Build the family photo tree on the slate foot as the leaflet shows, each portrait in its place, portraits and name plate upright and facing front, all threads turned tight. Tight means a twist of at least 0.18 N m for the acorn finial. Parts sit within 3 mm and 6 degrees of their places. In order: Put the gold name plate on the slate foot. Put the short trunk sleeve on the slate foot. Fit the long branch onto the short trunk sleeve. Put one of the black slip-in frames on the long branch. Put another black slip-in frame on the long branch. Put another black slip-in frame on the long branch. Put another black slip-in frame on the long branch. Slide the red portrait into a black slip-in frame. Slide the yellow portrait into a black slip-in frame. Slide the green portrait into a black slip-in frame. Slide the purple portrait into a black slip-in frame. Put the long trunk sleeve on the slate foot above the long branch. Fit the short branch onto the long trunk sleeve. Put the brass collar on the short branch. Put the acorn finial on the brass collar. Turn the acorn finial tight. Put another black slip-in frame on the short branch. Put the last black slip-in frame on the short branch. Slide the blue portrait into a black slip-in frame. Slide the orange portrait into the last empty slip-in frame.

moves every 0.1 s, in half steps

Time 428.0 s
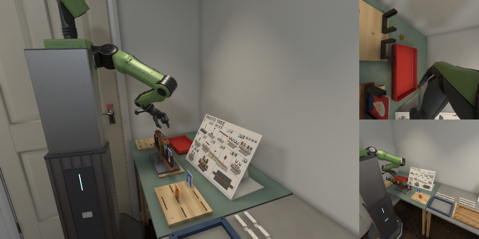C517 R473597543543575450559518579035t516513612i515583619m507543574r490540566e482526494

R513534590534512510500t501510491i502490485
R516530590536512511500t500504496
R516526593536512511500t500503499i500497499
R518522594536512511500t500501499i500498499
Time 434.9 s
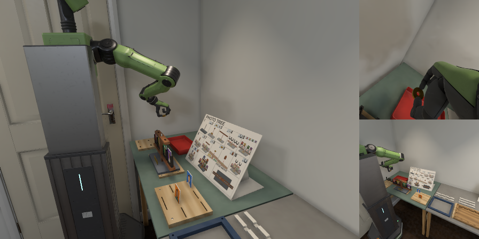C517 R471586576510599511589486543011t518528607i517564608m506544563r490543557e487515506

R500468500e500468500
Re501486501
hold
hold
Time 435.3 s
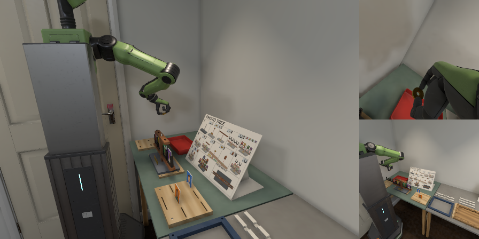C517 R471583576510599511589486543011t518528607i517564608m506544563r490543557e487511506

hold
hold
B495500496
B484500485
B468501471
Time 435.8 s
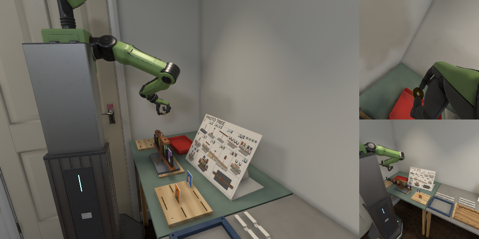C517 R472584572511599510590486542011t518528607i517564608m506544563r490543557e487511501

R502496489503502500500 B455502458
B446502451
R500496490i502488494m500501499r500500499 B443503449
B445502450
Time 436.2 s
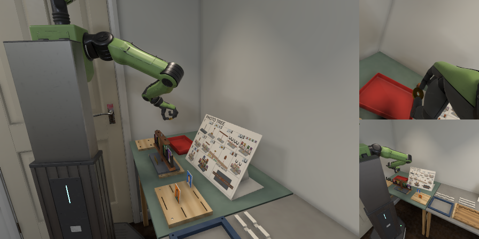C517 R486583535512599510595486528011t518528607i517564608m506545563r490543557e490511464

B453502458
B466501470
B482501483
R499502511
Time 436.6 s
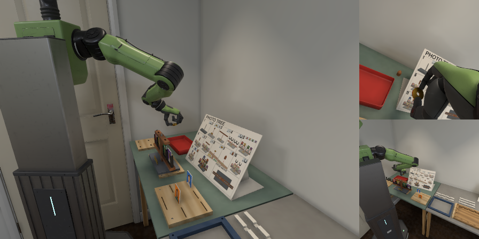C517 R491583507513599509597486519012t518528607i517564608m506545562r490543556e489510437

hold
hold
hold
hold
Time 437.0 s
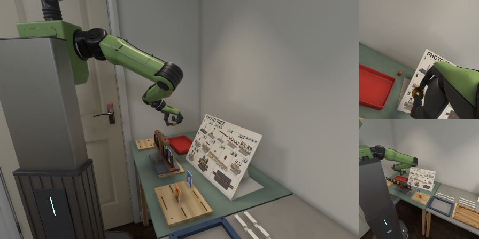C517 R491583510513599508597486519012t518528607i517564608m506545562r490543556e489511438

R485506485500504504500
R468514479498508508500
R451520469497514514500
R439522461496516516500
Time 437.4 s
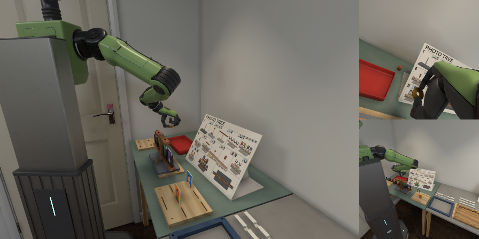C517 R487585506509599507598490515012t518528607i517564608m506545562r490543556e485516434

R439520461496516516500
R448516470497512514500
R460510481499508511500
R474508489498506508500
